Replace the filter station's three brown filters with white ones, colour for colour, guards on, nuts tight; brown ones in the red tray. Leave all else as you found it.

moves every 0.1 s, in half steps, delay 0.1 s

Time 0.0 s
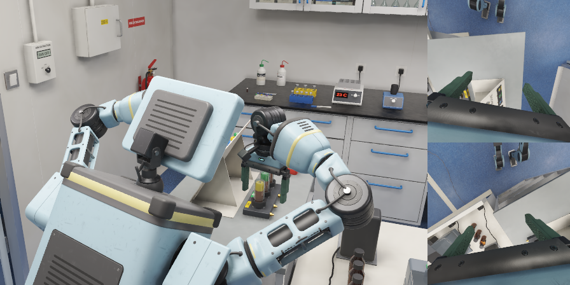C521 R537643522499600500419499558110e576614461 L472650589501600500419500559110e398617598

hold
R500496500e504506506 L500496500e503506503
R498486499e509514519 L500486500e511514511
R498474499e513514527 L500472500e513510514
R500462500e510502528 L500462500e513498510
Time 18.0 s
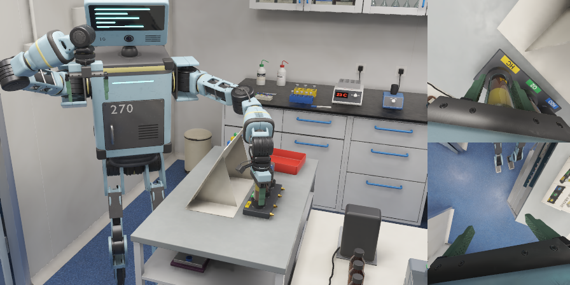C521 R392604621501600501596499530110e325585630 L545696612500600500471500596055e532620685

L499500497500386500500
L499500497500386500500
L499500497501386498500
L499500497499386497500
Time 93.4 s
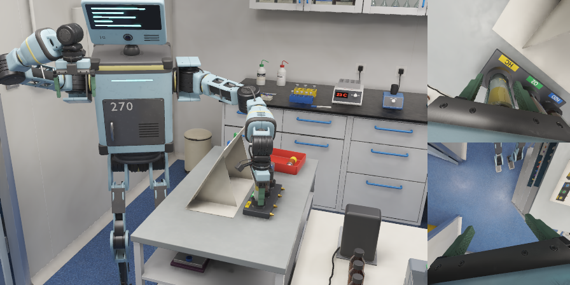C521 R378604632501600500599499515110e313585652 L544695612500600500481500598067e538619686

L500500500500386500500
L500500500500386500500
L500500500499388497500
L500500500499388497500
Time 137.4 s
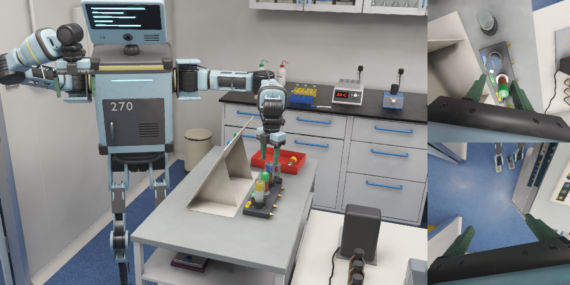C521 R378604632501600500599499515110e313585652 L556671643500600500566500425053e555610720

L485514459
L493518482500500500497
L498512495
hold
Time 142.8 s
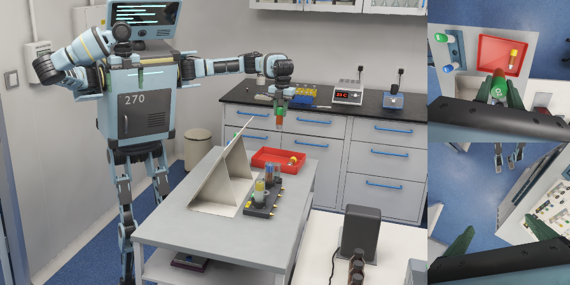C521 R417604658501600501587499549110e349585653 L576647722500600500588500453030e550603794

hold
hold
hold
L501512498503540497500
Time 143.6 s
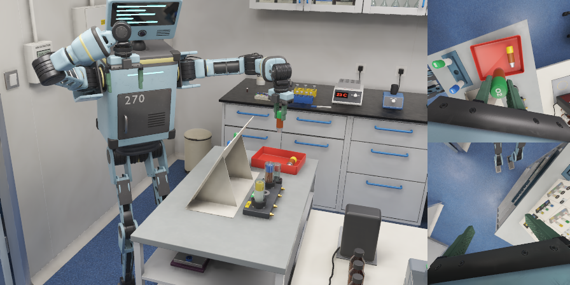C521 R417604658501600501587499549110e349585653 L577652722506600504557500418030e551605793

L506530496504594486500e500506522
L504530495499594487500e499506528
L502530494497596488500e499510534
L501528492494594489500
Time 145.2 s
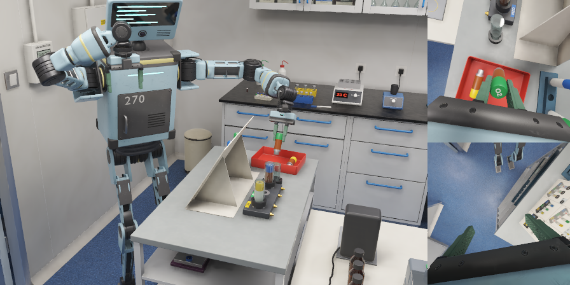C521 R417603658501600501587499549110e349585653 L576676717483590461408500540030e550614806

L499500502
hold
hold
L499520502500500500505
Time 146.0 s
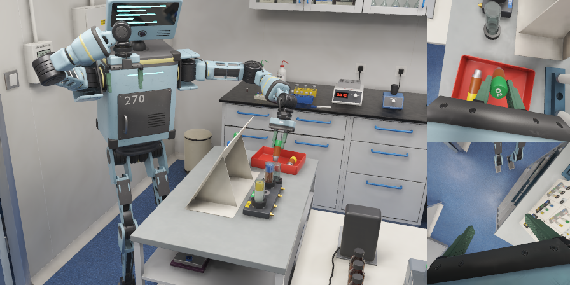C521 R417604658501600501587499549110e349585653 L576686717482591462410500543031e550616804

L502532505
L506520516
L513518527
L519528538
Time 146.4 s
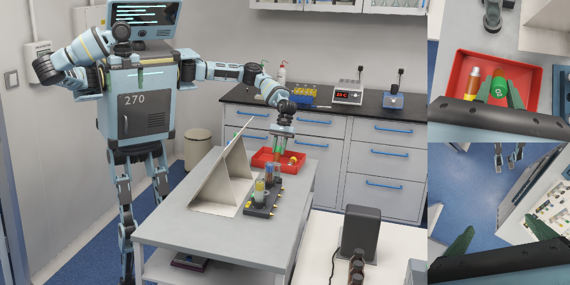C521 R416604658501600501587499549110e349585653 L577693720482590461410500543030e550619805

L520538541
L517546537
L513548531
L509542521
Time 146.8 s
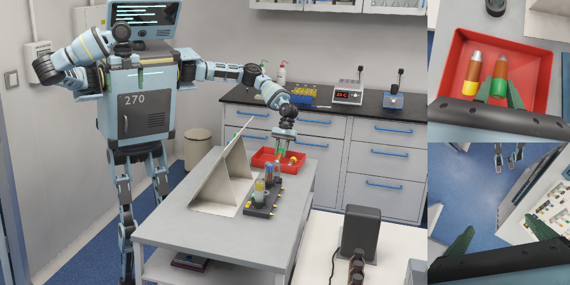C521 R417604658501600501587499549110e349585652 L581700727481590460410500543030e549620807

L505534513503500499512
L502518505503500499500
hold
hold
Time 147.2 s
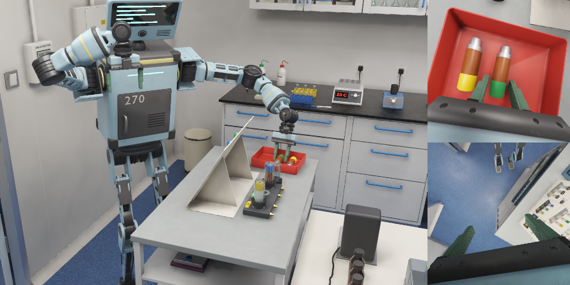C521 R417604658501600501587499549110e349585652 L582706729482590461409500543042e549623806

hold
hold
L500478500
L500454500
L500436500
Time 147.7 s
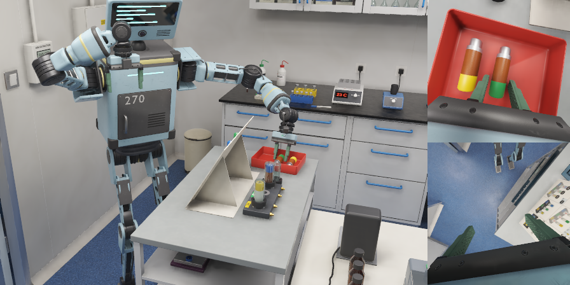C521 R417604658501600501587499549110e349585653 L581704729482591462410500543042e549622806

L494430504
L477438512505500498500
L460452522510500496503
L440466533513500495500
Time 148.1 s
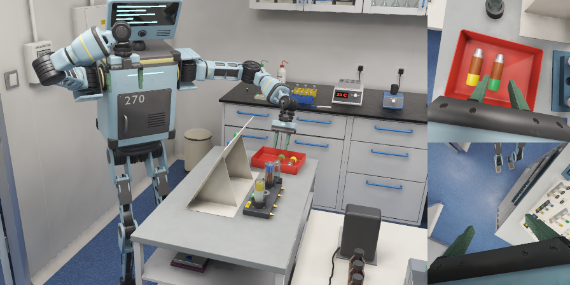C521 R417604658501600501587499549110e349585653 L579690731483591463409500542042e548617813

L426474542516500494500
L417476548518500493500
L416476549521502491500
L416476549521502491500
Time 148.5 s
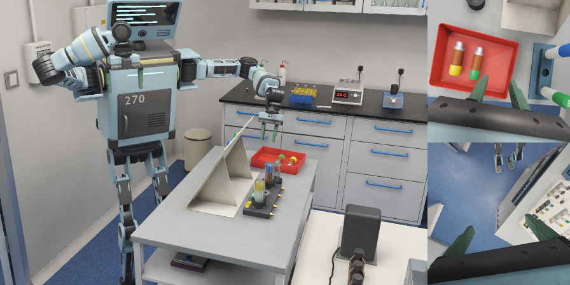C521 R417604658501600501587499549110e349585653 L564683739488596474409501542045e545614825

L414474549518500493503
L414476549518500493500
L414476549520500493500
L423480544518500493500
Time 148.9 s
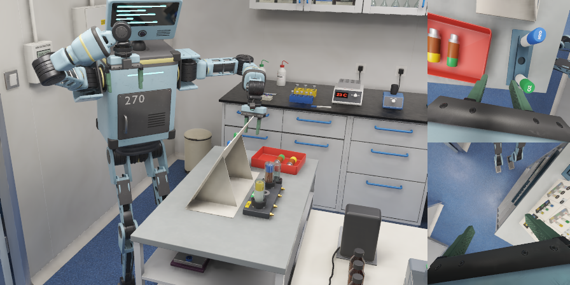C521 R417604658501600501587499549110e349585652 L546678750495599488410501543048e541612833

L437488536516500494500
L457504525512500498500
L477514512506502500500
L491512505
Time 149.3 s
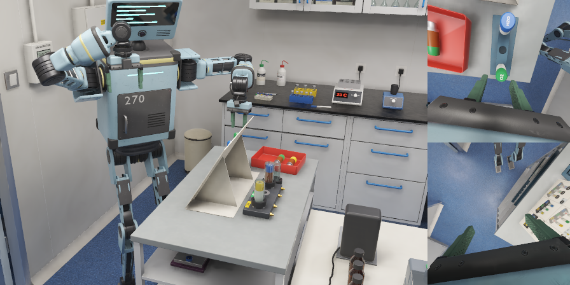C521 R417604658501600501587499549110e349585653 L532676758500600499409501542048e539612835

hold
hold
hold
hold
L500516500
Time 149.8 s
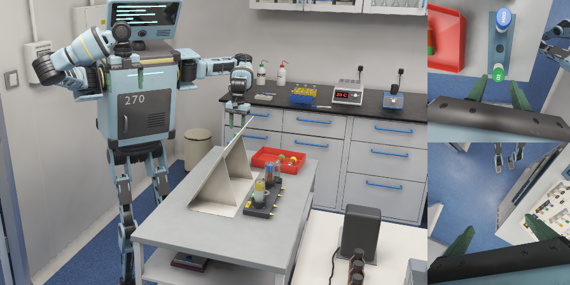C521 R417604658501600501587499549110e349585653 L531677759500600500410500543048e539612835

L502536501
L502552501
L500560500
L500556500
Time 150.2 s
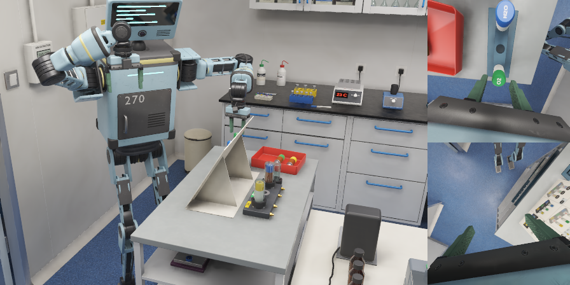C521 R417604658501600501587499549110e349585653 L531684759500600500410500543048e540612834

L500544500
L500532500
L500520500
L500508500
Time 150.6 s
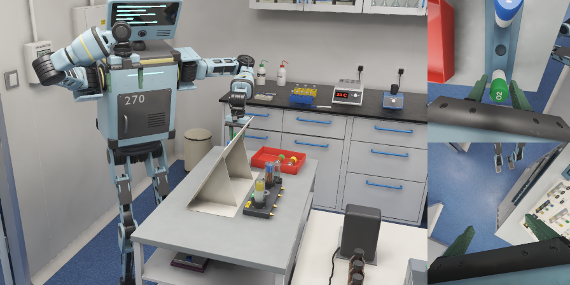C521 R417604658501600501587499549110e349585653 L531694759500600500410500543048e542614831

L500502500
hold
L500500500500498500473
hold
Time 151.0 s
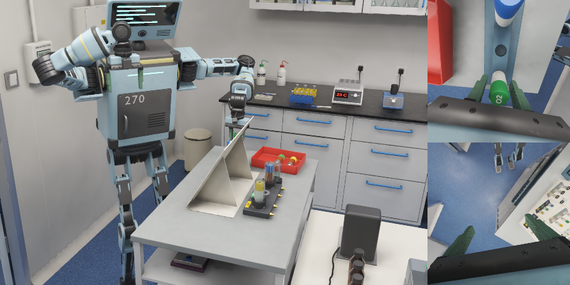C521 R417604658501600501587499549110e349585653 L531695758500600500410500543048e542614831

L500500500500500500500
hold
hold
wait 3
L500476500
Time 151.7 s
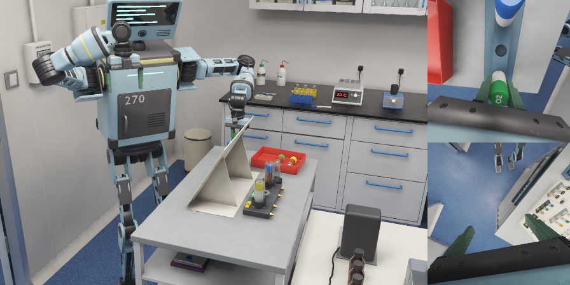C521 R417604658501600501587499549110e349585653 L531695759500600500410500543030e542614831

L500448500
L501426498
L503418497500496500500
L514426487500472500500
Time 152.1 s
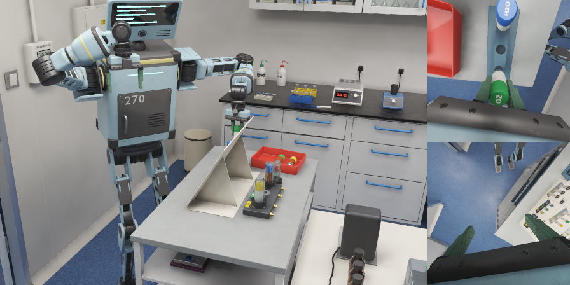C521 R417604658501600501587499549110e349585653 L531683758500600499409500542030e540612833

L529440473502446501500
L543456460502422501500
L551468450501404498500
L555472447501398498500
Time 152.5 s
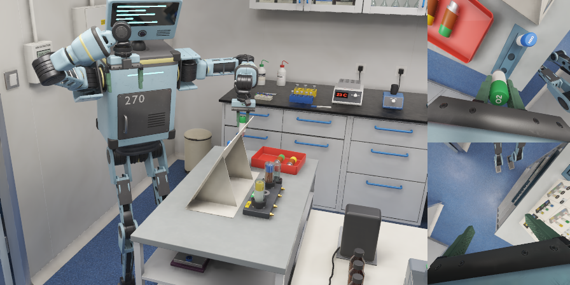C521 R417604658501600501587499549110e349585653 L538671752500600500400500497030e542612830

L554472449501398498500
L554472449501398498500
L554472449501398498500e518496447
L554470449501398498500
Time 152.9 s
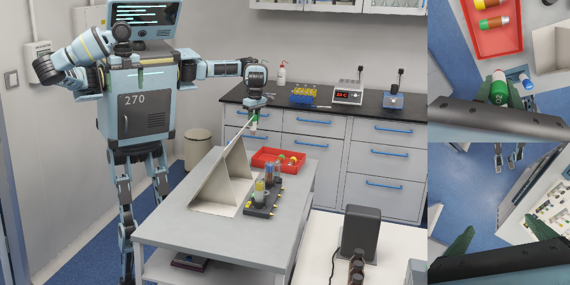C521 R417604658501600501587499549110e349585653 L550665741499600500431500427030e547613819

L555468447499396497500
L554472449501396498500
L553472451501398498500
L554472449501398498500
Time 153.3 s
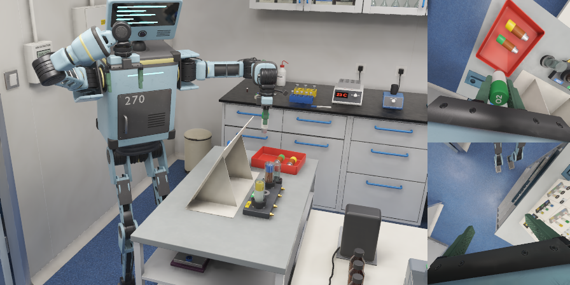C521 R417604658501600501587499549110e349585652 L562658729499600500503500400030e550612807

L554472449501398498500e505486437
L551474450501400498500
L550476454499404497500
L536494465501430498500
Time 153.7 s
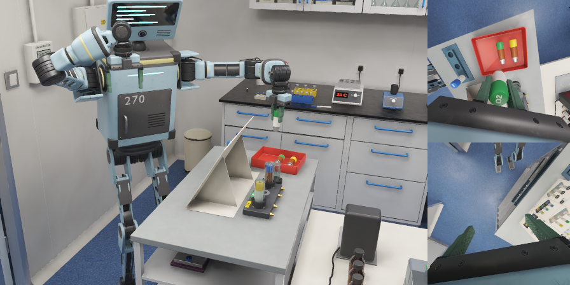C521 R417604658501600501587499549110e349585652 L574652718499600500572501430030e551610793

L521510481501462498500
L509512493501484498500
hold
hold
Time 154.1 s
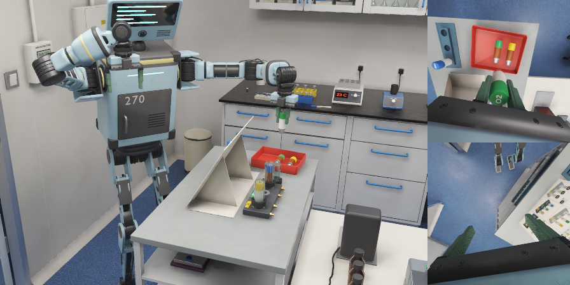C521 R417604658501600501587499549110e349585652 L578653715500600501588500452030e551610785

hold
B501500499
B505498491
B513495475
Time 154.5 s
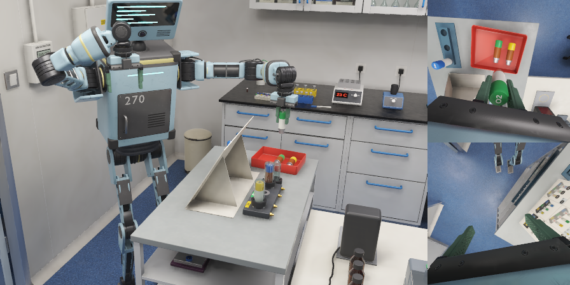C521 R416604658501600501587499549110e349585652 L578653714500600501588500452030e551610785

L498500495500500500500 B522492458
B529489445
B532487438
B534487435
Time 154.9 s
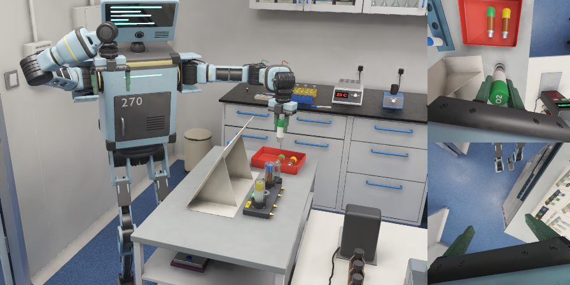C521 R403604647501600501593499537110e338585651 L571653681500600500580500440030e553610761

B532488439
B527489447
B521491459
B513495474
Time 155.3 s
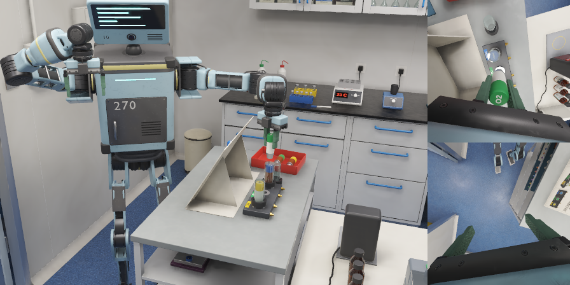C521 R384604635501600501598499520110e319585652 L555653639500600501568501427030e552610719

hold
hold
hold
hold
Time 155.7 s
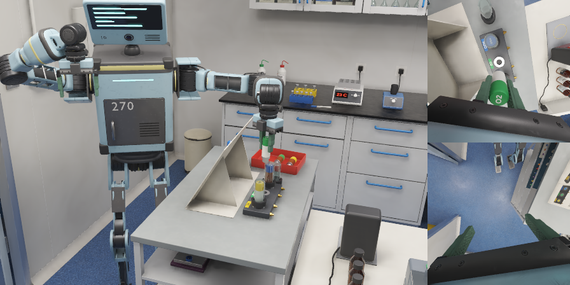C521 R381604635501600500599499517110e315585652 L552653634500600500566500425030e550610709

hold
hold
hold
hold
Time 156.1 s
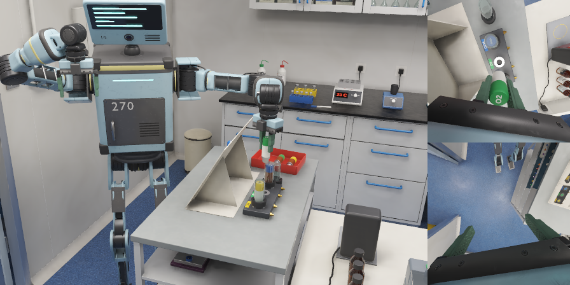C521 R380604635501600501599499517110e315585653 L551653633500600500566500425030e550610710

L500516500
L501538498
L501558498
L500566500
